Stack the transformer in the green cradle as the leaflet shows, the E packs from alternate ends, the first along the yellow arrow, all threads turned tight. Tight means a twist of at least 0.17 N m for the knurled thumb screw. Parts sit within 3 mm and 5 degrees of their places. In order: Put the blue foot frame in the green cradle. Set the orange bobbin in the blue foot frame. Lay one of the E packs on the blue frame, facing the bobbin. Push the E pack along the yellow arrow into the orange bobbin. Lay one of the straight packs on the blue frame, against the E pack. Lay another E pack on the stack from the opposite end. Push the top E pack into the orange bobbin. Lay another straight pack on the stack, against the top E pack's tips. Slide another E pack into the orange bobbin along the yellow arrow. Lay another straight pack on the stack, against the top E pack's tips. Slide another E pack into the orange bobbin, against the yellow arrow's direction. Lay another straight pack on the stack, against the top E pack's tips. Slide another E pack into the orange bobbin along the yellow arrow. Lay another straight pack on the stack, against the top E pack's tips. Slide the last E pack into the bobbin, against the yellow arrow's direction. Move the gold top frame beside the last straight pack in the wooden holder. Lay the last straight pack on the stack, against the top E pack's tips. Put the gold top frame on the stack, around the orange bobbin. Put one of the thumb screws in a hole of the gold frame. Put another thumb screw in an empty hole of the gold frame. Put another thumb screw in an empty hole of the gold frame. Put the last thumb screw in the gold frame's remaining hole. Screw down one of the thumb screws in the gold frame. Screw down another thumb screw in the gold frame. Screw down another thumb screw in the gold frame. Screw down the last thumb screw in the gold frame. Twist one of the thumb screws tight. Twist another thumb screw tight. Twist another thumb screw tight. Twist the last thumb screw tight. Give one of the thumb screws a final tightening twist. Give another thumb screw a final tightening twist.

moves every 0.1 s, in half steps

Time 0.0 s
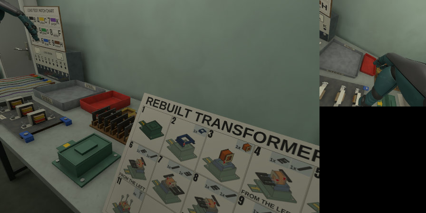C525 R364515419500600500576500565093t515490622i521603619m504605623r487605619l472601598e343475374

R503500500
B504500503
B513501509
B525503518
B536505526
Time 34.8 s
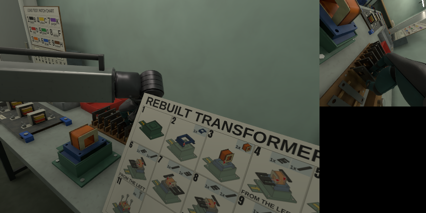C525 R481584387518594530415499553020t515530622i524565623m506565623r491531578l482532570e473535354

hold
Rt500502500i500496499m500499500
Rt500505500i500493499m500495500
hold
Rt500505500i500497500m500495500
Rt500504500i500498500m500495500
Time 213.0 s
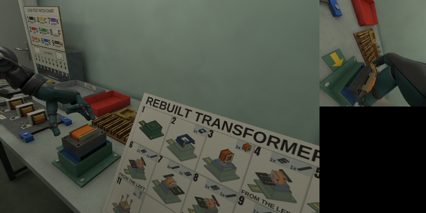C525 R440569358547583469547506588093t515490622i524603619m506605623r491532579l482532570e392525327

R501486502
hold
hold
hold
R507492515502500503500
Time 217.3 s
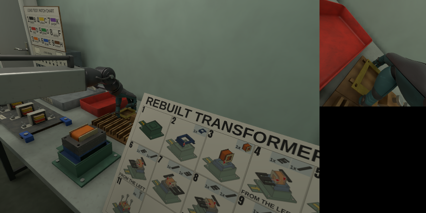C525 R465595432512599493553500585093t515492622i524602620m506601623r491532579l482532570e433543389

Rt501517502i499493502m500495501r500499496l502499496
Rt501517502i500493502m500493501
R502498499t500516502i500492502r500499496l502499496
R502494499r500499496l501499496
R500480496m500492500r500499496
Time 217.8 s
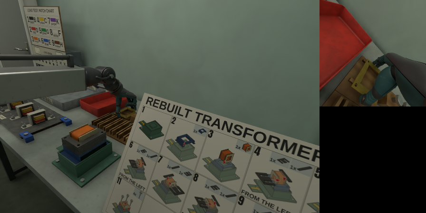C525 R465594432512599492553500585091t515494623i524601620m506601623r491530573l484531564e434542389

R497462488r500499496l501499496
R495444473r500499496l501500497
R491424459501500497500
R489414451m500493501r500499496l500500498
R488412446501500497500
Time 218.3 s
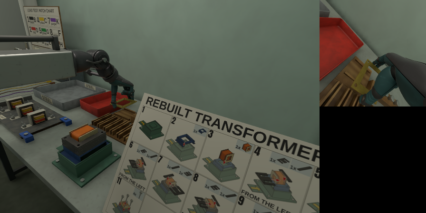C525 R463575422514599493553498585091t515494623i524601620m506601623r492529569l484530559e430528381

R487426437i500493502r500500496l500500498
R485448425499500498500r500500496l500501499
R483470414
R479488405499500498500
R479496400500500496500r500500497l501500500
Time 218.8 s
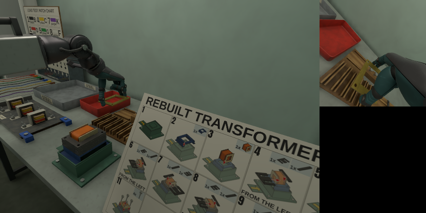C525 R458565399517598494553497585091t515494623i524601620m506601623r492528566l483531557e424518360

R479498398
R479498398499500498500
R479500398499500498500
R478500399499500498500
R478500399499500498500
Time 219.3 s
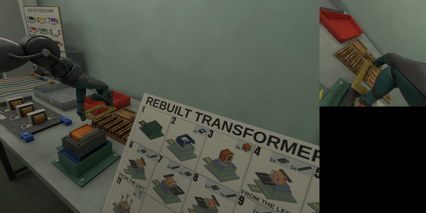C525 R452564371519598494552495585091t515494623i524600620m506601623r492528565l483531556e414519332

R481502404499502498500
R483504414499502498500
R487506437
R492508465
R499508487
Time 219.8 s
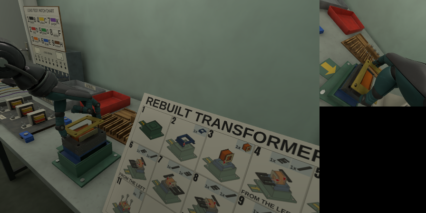C525 R448566353521598494553494585091t515494623i524600620m506601623r492528565l483531556e407520314

hold
hold
hold
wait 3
R501502502
hold
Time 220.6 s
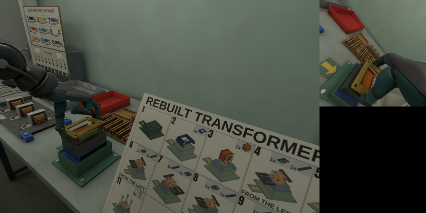C525 R448566353520598494553495585091t515494623i524600620m506601623r492528565l483531556e408521314

hold
hold
R503504501502498503500
R504508500506498506500
R504510500505500504500
R504510500503500505500
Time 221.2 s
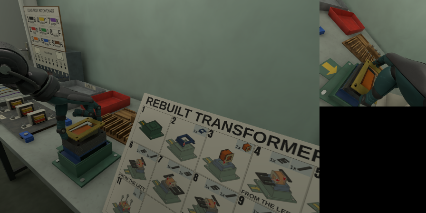C525 R448568353518598497552494585091t515494623i524600620m506601623r492528565l483531556e409522312

R506506501t501516501i499494501
R506504501500500504500
R506506501499500510500
R504508502498500513500
R501512502499500510500
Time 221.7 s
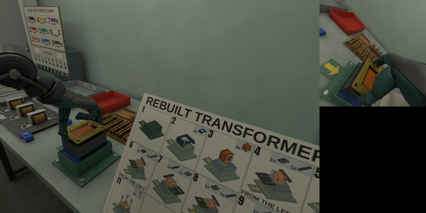C525 R449570353510599497553497585091t515494622i524601620m506601623r492528565l483531556e413523313

R501514502
R501512502
R501510502
hold
hold
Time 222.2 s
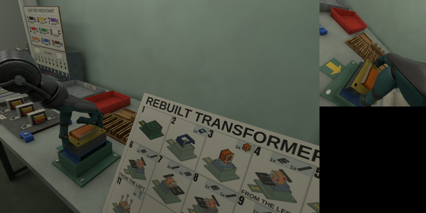C525 R449573353508600497553499585091t515494622i524601620m506601623r492528565l483531556e414525313

hold
hold
R501496502
R501490502
R501488502
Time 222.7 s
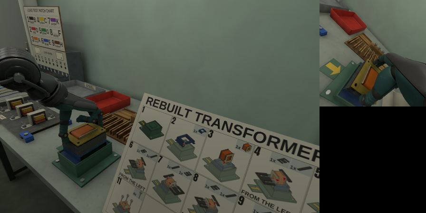C525 R449572353508600497553498585091t515494622i524601620m506601623r492528565l483531556e414524313

R502486499
R503482501t499515502i500494502m499492501
R504476502
R510472508
R529474520
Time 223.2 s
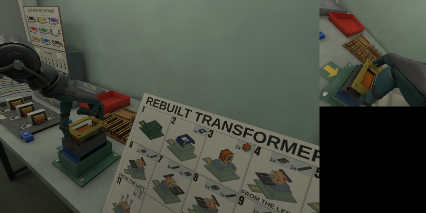C525 R450566354508600497553498585091t515494623i524601620m506601623r492528565l483531556e415519314

R546480533
R564490543
R575502550
R577516549
R576526543
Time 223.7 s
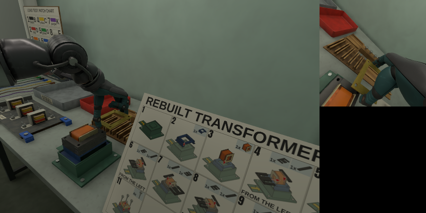C525 R469566367508600496553499585091t515494623i524601620m505601623r492528565l483531556e432518325

R573536539
R574542537
R573544535499500498500
R569546533
R556550527
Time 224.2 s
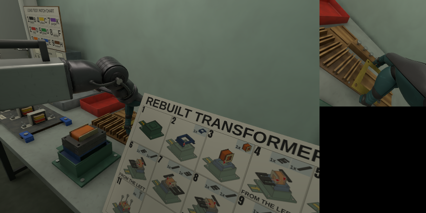C525 R489578376508600496553500585091t514494623i524601620m505601623r492528565l483531556e452527336

R541552517
R530550510
R520548506
R514536503
R508522502
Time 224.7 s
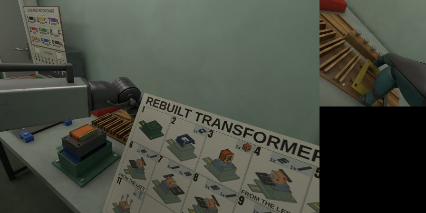C525 R495590379508600496553499585091t514494623i524601620m505601623r492528565l483531556e460539339

R503508501
R500502500
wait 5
R500498500
hold
hold
R500504500
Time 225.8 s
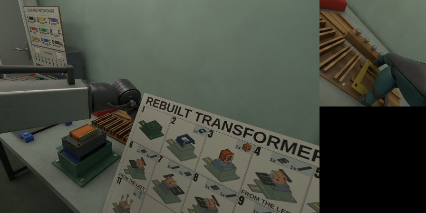C525 R496591379508600496553499585091t514494623i524601620m505601623r492528565l483531556e460540339

R500508500
R500512500
R498514501
R498510501
R500504500
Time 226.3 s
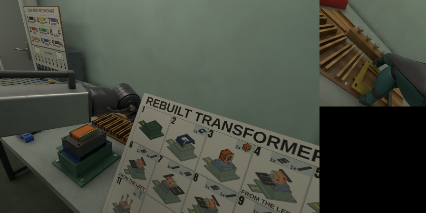C525 R495594379508600496553499585091t514494623i524601620m505601623r492528565l483531556e459543340

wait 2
Rt500511501i500495501m501494500
Rt500504500i500498500m500498500r500500499
Rt500499500i500501500m500501500r500500501l499500500
Rr499500500l499500500
Rm500501500r500500499l501500500
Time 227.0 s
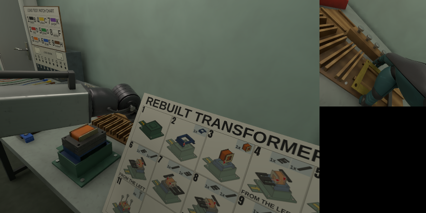C525 R495594378508600496553499585093t514492622i524602620m506602623r492528566l483531556e460543339

R500492500t500500501r500500499l501500500
R503484498499500498500
R518478491491496489500
R535478481482494478500m500502500r500500503l500500505
R556488468474492465500t500499499i500501500
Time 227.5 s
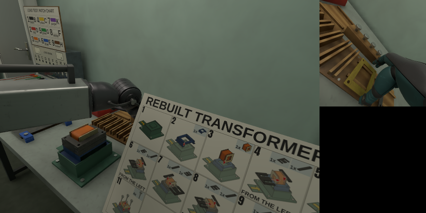C525 R500590376517598490551500586093t514492623i524602620m506603623r492528566l483530557e460539340

R569498460467488454500t501498499r500502509l499501510
R559502466472490461500l499501506
R539504479480494475500i500501500r500501505
R519502489489498486500r499502504l500501506
Rr499501503
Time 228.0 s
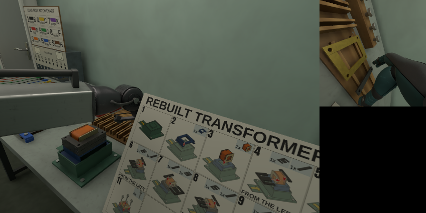C525 R514590368545585472545505589093t515491622i524603619m506604623r492530575l482531566e461542340

R500500500l500501505
Rr500500501
Ri498504499
Ri499503499
hold
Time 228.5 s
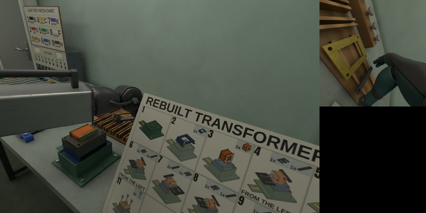C525 R514590368545584472545505589093t515490622i523606618m506604623r491531578l482532570e461542340

Ri500503499
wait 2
Ri500503499
hold
Ri500503499
Ri500503499
hold
Ri500503499
hold
Ri500502499
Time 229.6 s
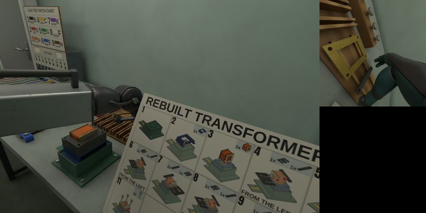C525 R514590368545585472545505589093t515490622i523613615m506604623r491531578l482532570e461542340

R501506502i500502499
R503512501i500502499
R503520501i500502499
R501524502498498501500i500502499
R500520500i500502499
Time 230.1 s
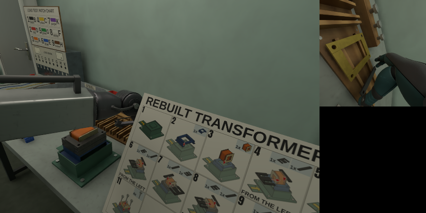C525 R514594368545584472544506589093t515490622i523616613m506604623r491531578l482532570e462545340

R500512500i500502499
R500506500i500502499
Ri500502499
hold
Ri500502499
Rm498501500
Ri501502499
Ri501502499
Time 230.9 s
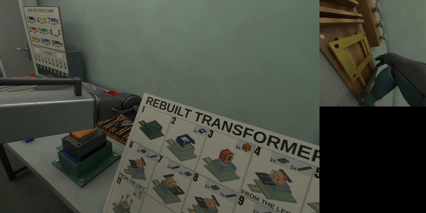C525 R514595368545584472544506589093t515490622i524620611m504605623r491531578l482532570e462547340

hold
Ri500502499
Ri500502499
hold
Ri500502499
Ri500502499
hold
Ri500502499
Ri500502499
hold
Rt500503500i500502498m500498500
hold
Rt500503500m500498500
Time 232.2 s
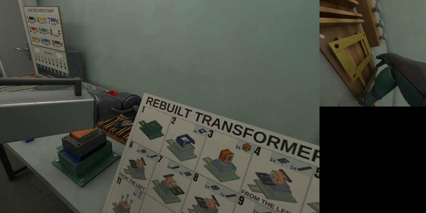C525 R514595368545584472544506589093t515492622i524626606m504604623r491531578l482532570e462547340

Rt500502500i500502499m500498500
Rm500498500
Ri500502499m500498500
Rt501502500m500497500
Rt501503500
Rm500496501
Rt500503500m500495501
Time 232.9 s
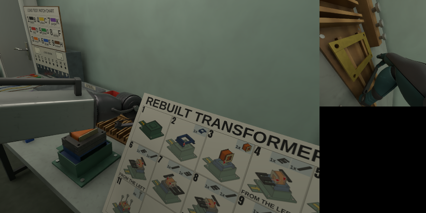C525 R514595368545584472544506589093t516495622i524628605m504602623r491531578l482532570e462547340

hold
Rt499502500
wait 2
R500496500
R500488500
R491472501
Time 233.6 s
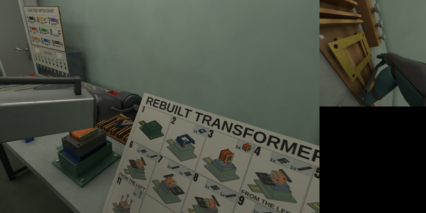C525 R514594368545584472544506589093t517495622i524628605m504602623r491531578l482532570e462546340

R480454498
R466434498
R456420497
R450414495
R447418495
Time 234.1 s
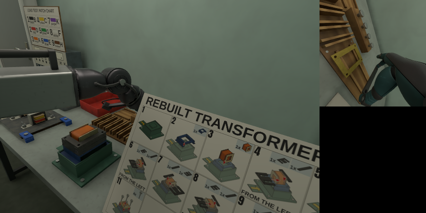C525 R504575367546584472544506589093t517495622i524628605m504602623r491531578l482532570e452530339

R438434494499500498500
R426452494
R416472493
R406492492498500501500
R401500492
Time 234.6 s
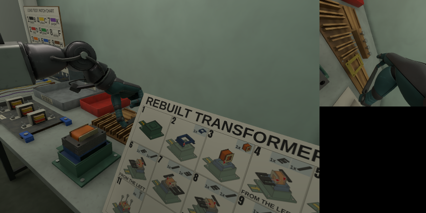C525 R482564364547584472544506590093t517495622i524628605m504602623r491531578l482532570e431520335

R400500491
R400500491498498501500
R400500491
R401500492
R401502492
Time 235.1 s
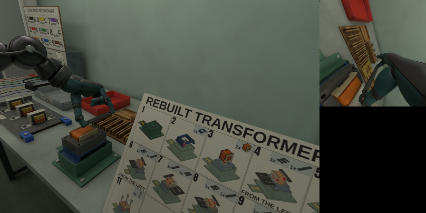C525 R454564362547583472543506590093t517495622i524628605m504602623r491531578l482532570e405521330

R411512493
R429522492
R460532489
R489538490
R504532495
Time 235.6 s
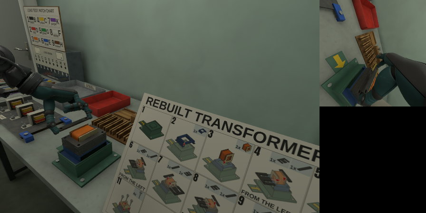C525 R438570359547584471543506590093t517495622i524628605m504602623r491531578l482532570e391526326

R507518496
R506508499
R504502500
hold
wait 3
R503502501
